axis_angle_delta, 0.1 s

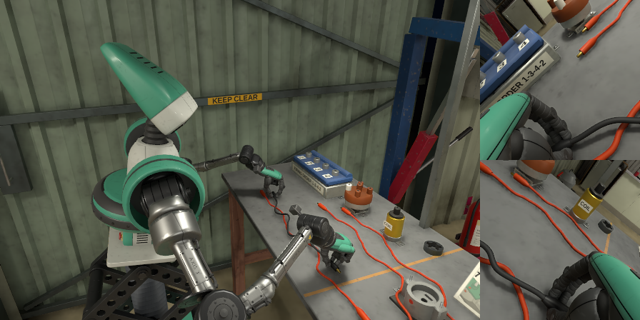R 515 -269 21, 4 10 -99, 99 14 5, 10, tips 15 32 124, 23 57 125, 5 57 125, -10 42 56, -22 42 51. L 525 172 19, 6 -2 -100, -99 14 -6, 9, tips 14 -33 124, 23 -54 125, 6 -58 125, -10 -42 56, -22 -42 51. Base. Camera 31 -903 673, 28 88 -39, 95 -31 -3

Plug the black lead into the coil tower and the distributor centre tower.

right position: -0.2 0.3 1.5; rotation: 0.99 0.16 0.00 12.0; gripper: 0.0; thumb: 0.2 2.4 -0.9; index: -0.2 -1.1 -0.5; middle: 0.0 -1.0 -0.5; ring: 0.0 -0.1 0.1; little: 0.1 0.0 0.0
left position: 0.0 -0.3 1.6; rotation: -0.99 0.13 0.00 11.6; gripper: 0.0; thumb: 0.2 -1.6 -0.5; index: -0.1 0.7 -0.3; middle: 0.0 0.7 -0.3; ring: 0.0 -0.1 -0.1; little: 0.1 0.0 0.0
base: 0.0 0.0 0.0
